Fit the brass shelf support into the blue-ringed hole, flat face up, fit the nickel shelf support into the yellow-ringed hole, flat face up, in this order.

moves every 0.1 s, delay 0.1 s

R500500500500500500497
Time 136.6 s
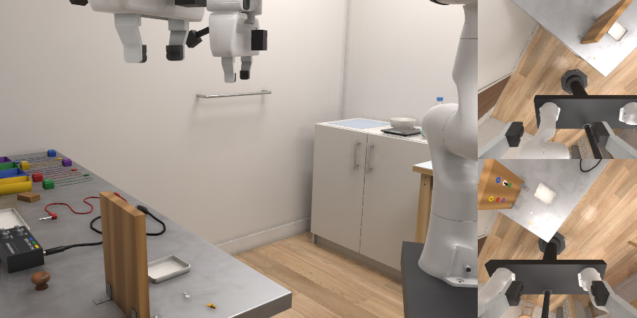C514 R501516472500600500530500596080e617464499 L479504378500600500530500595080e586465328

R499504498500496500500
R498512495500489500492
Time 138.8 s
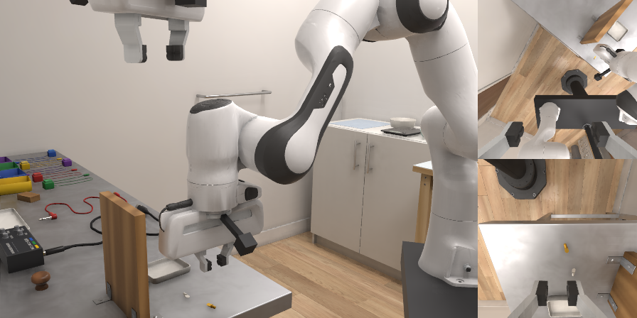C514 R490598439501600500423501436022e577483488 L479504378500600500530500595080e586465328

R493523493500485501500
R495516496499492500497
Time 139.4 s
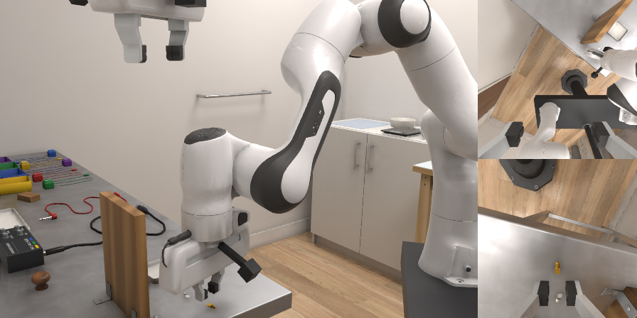C514 R487608436500600500438500421019e569490487 L479504378500600500530500595080e586465328

hold
hold
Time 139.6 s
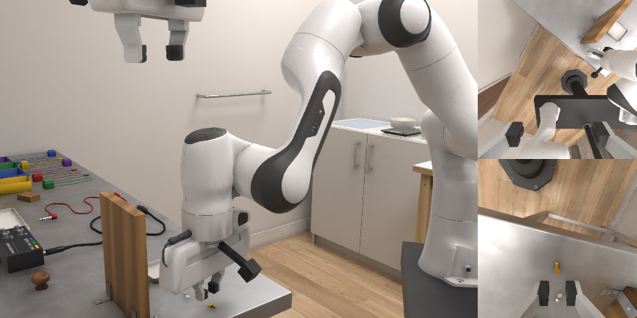C514 R487608436500600500438500421019e569490487 L479504378500600500530500595080e586465328

hold
R500504500
R499508500
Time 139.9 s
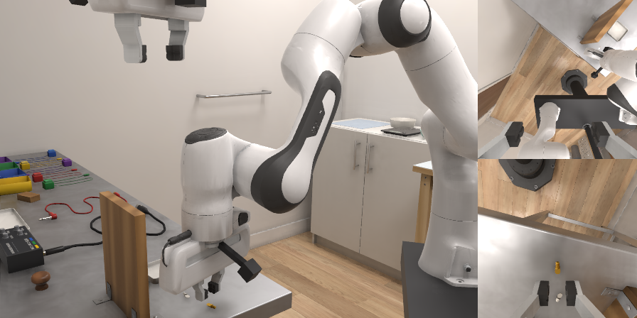C514 R487608436500600500438500422019e569490487 L479504378500600500530500595080e586465328

R500511500
R500510500
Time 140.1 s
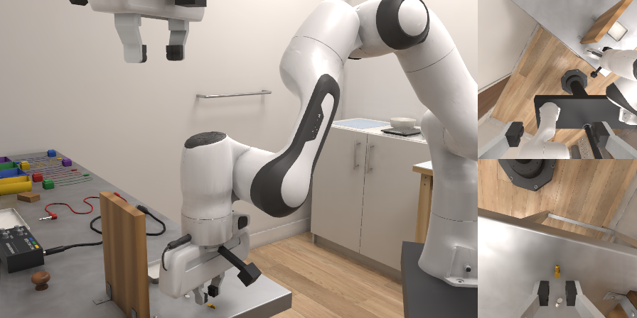C514 R487610436500600500438500422019e569491487 L479504378500600500530500595080e586465328

R500507500500499500500
R499505501
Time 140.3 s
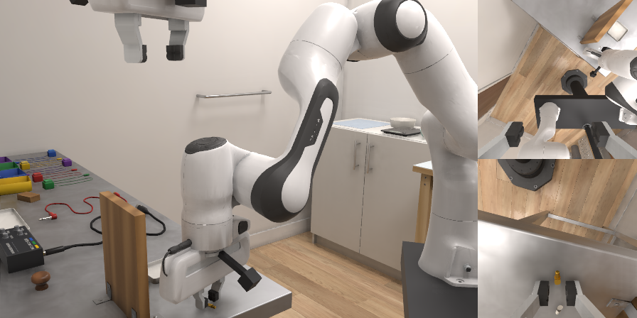C514 R487612436500600500438500422019e568492487 L479504378500600500530500595080e586465328

hold
hold
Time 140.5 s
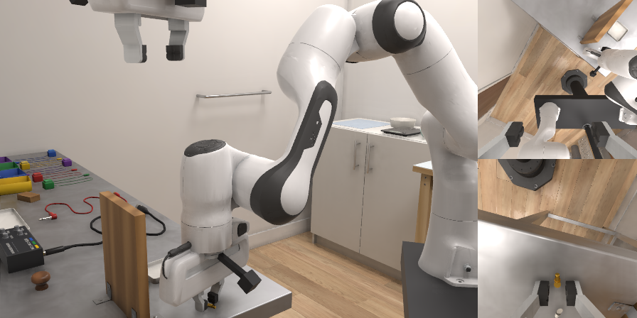C514 R487613436500600500439500421019e567493486 L479504378500600500530500595080e586465328

hold
R500500500500500500488
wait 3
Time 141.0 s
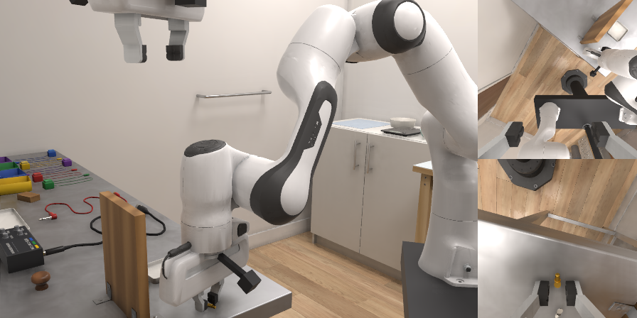C514 R487613436500600500439500421019e567493487 L479504378500600500530500595080e586465328

hold
hold
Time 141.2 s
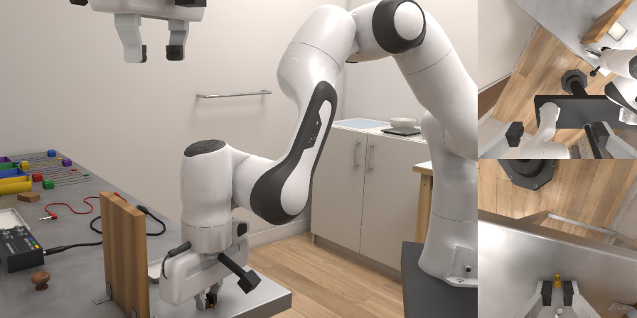C514 R487613436500600500439500421007e567493487 L479504378500600500530500595080e586465328

R500500500500500500497
hold
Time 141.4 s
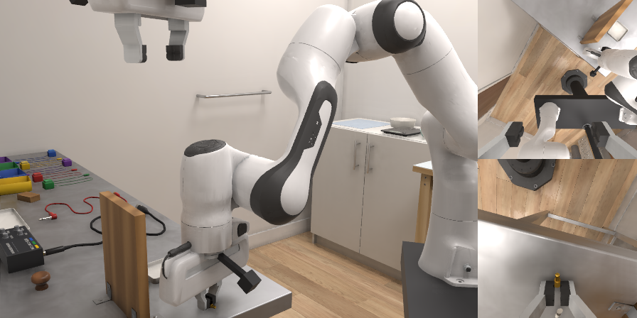C514 R487613436500600500439500421007e567493487 L479504378500600500530500595080e586465328

hold
R500500500500500500504
hold
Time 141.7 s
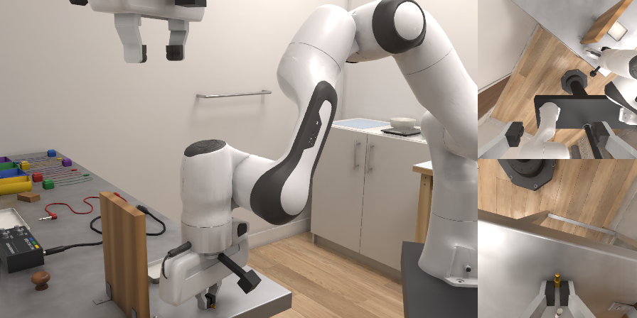C514 R487613436500600500439500421005e567493487 L479504378500600500530500595080e586465328

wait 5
R500491500500504500500
R500480501500509500500
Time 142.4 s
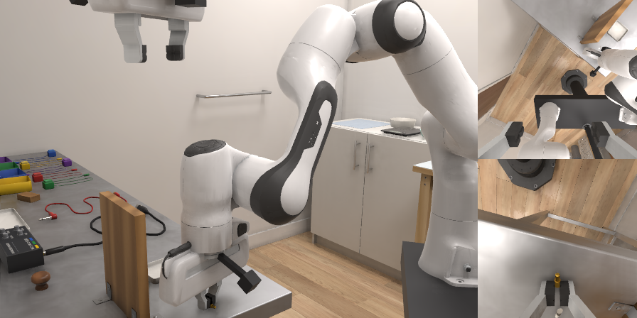C514 R487613436500600500438500422005e567493487 L478504378500600500530500595080e586465328

R497472504500516500500
R494472509500523499500
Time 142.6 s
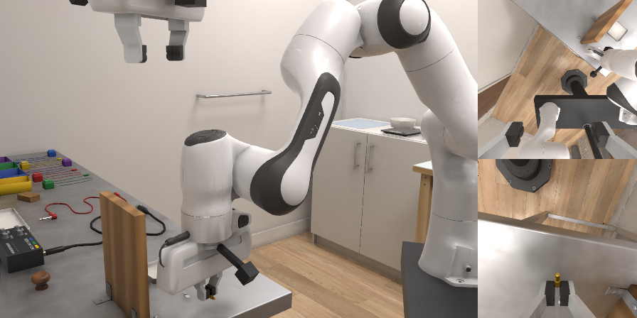C514 R487607436500600500431500428005e569490487 L479504378500600500530500595080e586465328

R491473514500530499500e513488498
R490474516500534500500
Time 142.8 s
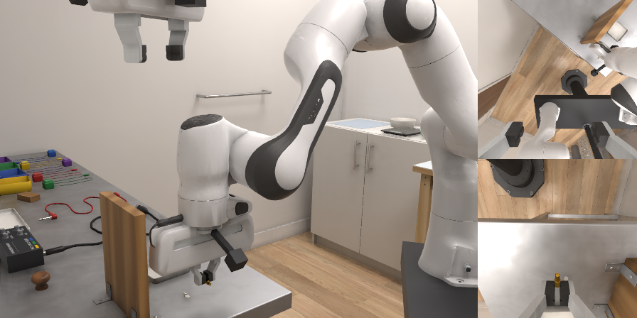C514 R485601439500600500417500444005e572488487 L479504378500600500530500595080e586465328

R488474516501535500500
R486475516501536500500
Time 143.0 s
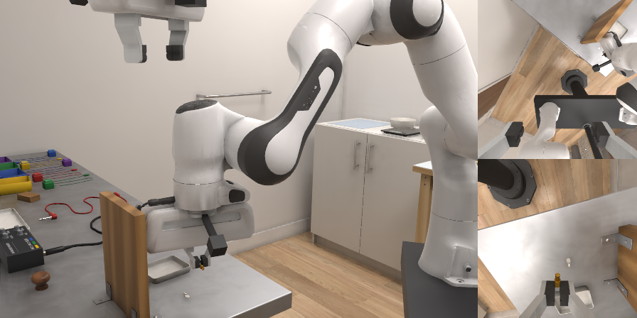C514 R483595442500600499405500469005e575485487 L479504378500600500530500595080e586465328

R483476513500536500500
R479475510500535500500
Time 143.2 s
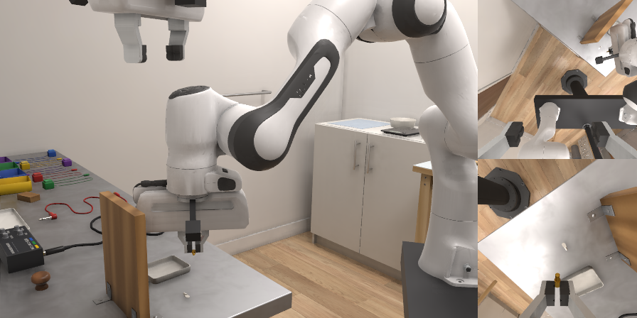C514 R480591445500600500401500490005e576484487 L479504378500600500530500595080e586465328

R475476508501535499500
R472477505501535500500
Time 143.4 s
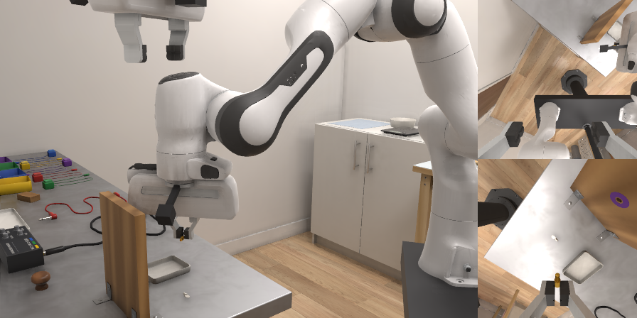C514 R474584448501600499403501525005e576484487 L479504378500600500530500595080e586465328

R471478503500534500500
R472479501500531500500
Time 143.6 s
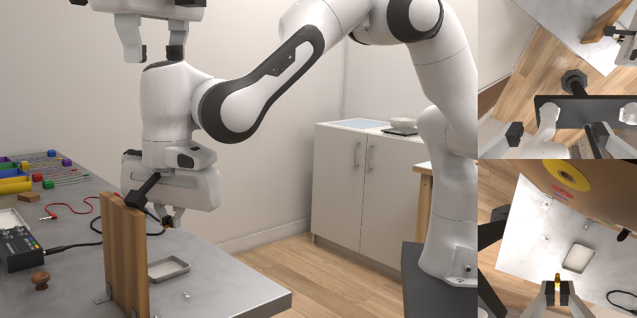C514 R468579449501600500414501551005e574485486 L479504378500600500530500595080e586465328

R474485496500525500500
R477491492500519501500
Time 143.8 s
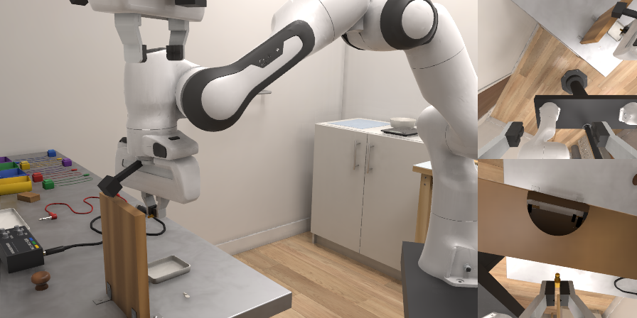C514 R463576449501600499425501566005e572488485 L479504378500600500530500595080e586465328

R483497492501512501500
R489499493501506500500
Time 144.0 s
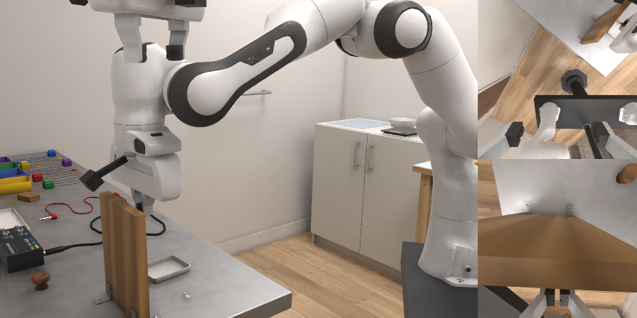C514 R457573447501600499438501578005e569492483 L479504378500600500530500595080e586465328

R494501496500502500500
hold
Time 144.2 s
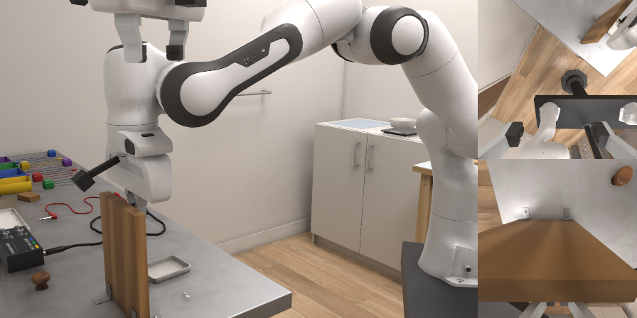C514 R455573445501600500440500580005e567495482 L478504378500600500530500595080e586465328

R500500500
hold
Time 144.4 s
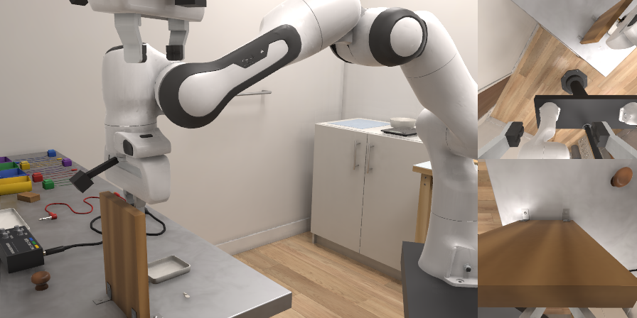C514 R455573445501600500440501580005e566495482 L479504378500600500530500595080e586465328

hold
hold
R497500498
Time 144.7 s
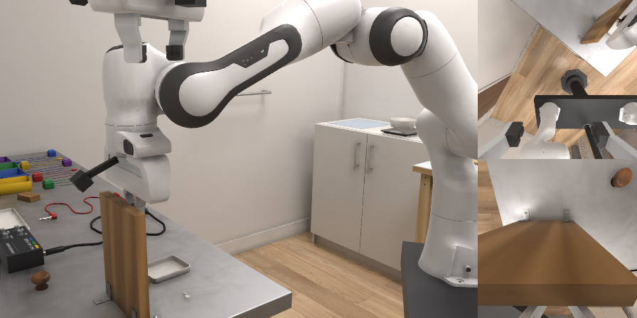C514 R455573445501600500440501580005e566495482 L479504378500600500530500595080e586465328

R494499496501499500500
R495500496
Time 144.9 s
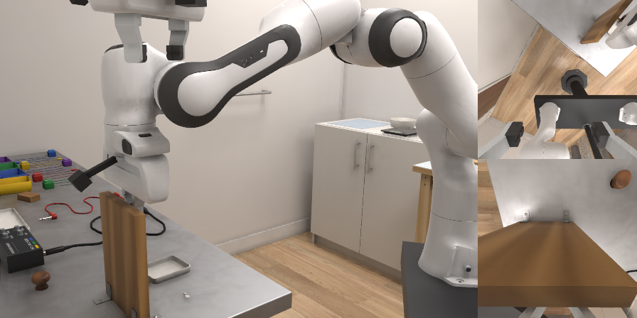C514 R454573445501600500440500580005e566496481 L479504378500600500530500595080e586465328

R496500497
R497500498
